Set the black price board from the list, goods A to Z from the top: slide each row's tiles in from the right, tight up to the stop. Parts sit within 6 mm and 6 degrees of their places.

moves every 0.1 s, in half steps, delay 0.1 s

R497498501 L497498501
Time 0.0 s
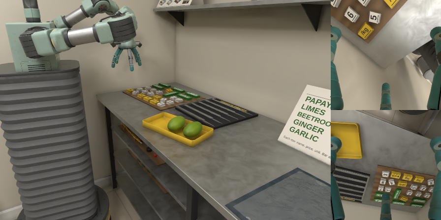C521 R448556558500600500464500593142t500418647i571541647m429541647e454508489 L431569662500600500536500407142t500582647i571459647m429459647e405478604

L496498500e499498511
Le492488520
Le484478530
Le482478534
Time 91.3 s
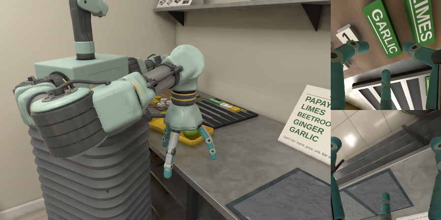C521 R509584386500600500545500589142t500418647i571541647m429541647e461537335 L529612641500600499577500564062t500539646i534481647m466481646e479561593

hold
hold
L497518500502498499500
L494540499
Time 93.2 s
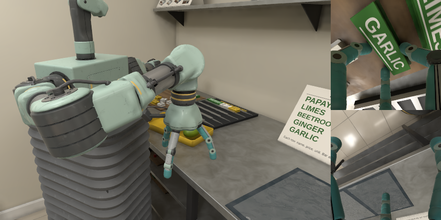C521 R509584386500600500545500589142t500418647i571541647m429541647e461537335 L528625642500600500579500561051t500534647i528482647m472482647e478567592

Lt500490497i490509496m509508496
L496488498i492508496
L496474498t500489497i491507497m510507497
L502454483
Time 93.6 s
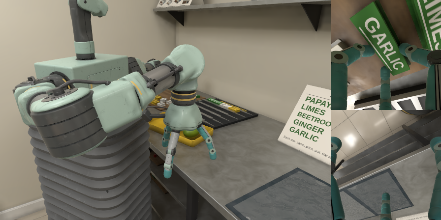C521 R509584387500600500545500589142t500418647i571541647m429541647e461537335 L528625642500600500579500561043t500533646i523485645m476485645e478567592

L513438458501498502500m507506498
L527432420e474494505
L538438384
L546450358500498500500t500489497i496507498m504507498
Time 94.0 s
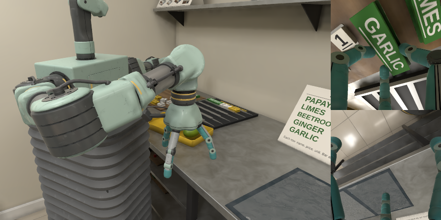C521 R509584387500600500545500589142t500418647i571541647m429541647e461537335 L530616636500600501579500562040t500532646i521485645m479485645e474564593

L552462346
L549472355
L540480380497498500500i496508498m503508498
R497498500 L526486418
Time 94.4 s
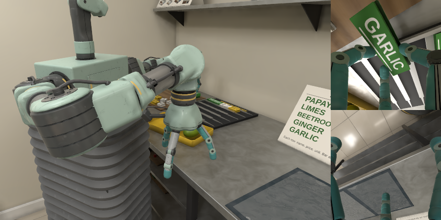C521 R509584386500600500545500589142t500418647i571541647m429541647e461537335 L539609611500600502578499562040t500532646i521485645m479485645e473566593

L512492456
hold
hold
hold
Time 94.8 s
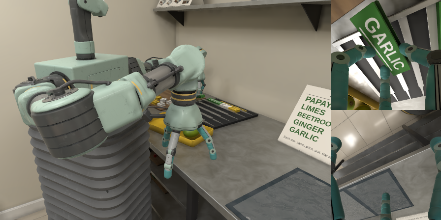C521 R509584386500600500545500589142t500418647i571541647m429541647e462537335 L543608600500600501578500563040t500533647i521485645m478486645e475566593

Li497509498m503508498
hold
hold
L498496501
Li494505497m506505498
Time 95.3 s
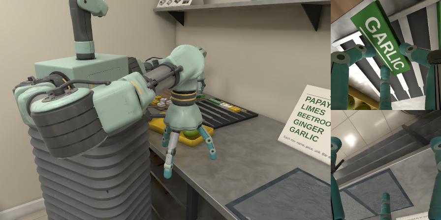C521 R509584386500600500545500589142t500418647i571541647m429541647e461537335 L543608600500600500578500563040t500533647i521486645m478486645e475566593

hold
hold
B500500499
B503499489
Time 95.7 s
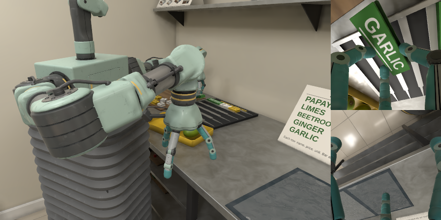C521 R509584386500600500545500589142t500418647i571541647m429541647e461537335 L543608601500600500578500563040t500532647i520485645m479485645e475566593

Li495507497m505507497 B508496472
B513493455
B515492448
B514493451
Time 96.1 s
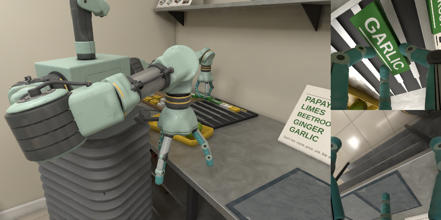C521 R503584374500600500554500584142t500418647i571541647m429541647e451538328 L560608584500600500584500555039t500532647i520485645m479485645e492566583

B510496466
hold
hold
hold
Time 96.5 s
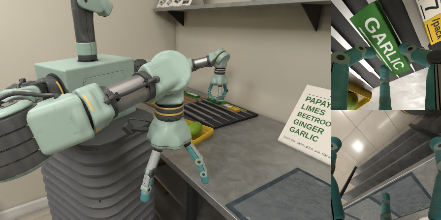C521 R500584367500600500559500581142t500418647i571541647m429541647e445537325 L568608573500600500587500550039t500532647i520485645m479485645e500566577

Li496508497
hold
hold
hold
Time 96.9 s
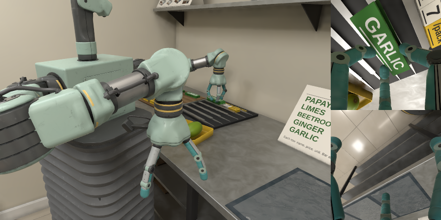C521 R500585367500600500559500581142t500418647i571541647m429541647e445537325 L568608573500600500587500550039t500532647i520486645m480485645e500566577

hold
Li496507498m504508498
hold
hold
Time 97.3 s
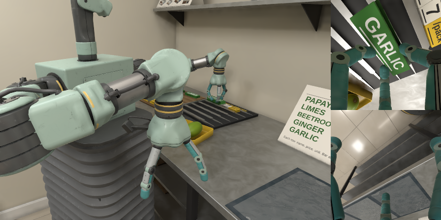C521 R500584368500600500559500581142t500418647i571541647m429541647e445537325 L568608574500600500587500550039t500532647i521485645m479485645e500566577

hold
L519496474
L543498447
L574500411
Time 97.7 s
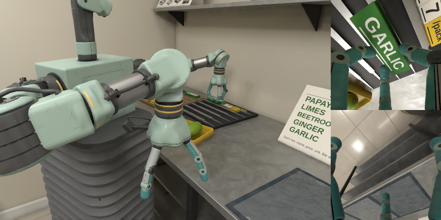C521 R500584368500600500559500581142t500418647i571541647m429541647e445537325 L570608572500600500587500550039t500532647i521485645m479485645e501566577

L591500390500498500500
L600500377
L603502375
L603504375500498497500
